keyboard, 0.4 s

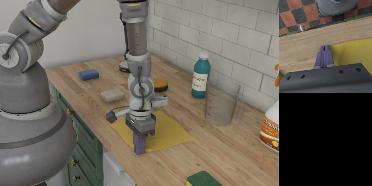R 14 579 780, 0 100 0, -49 0 87, 2. Camera 593, 1 44 90, 100 -3 0

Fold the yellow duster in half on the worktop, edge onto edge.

> a8 r35 w13 x2
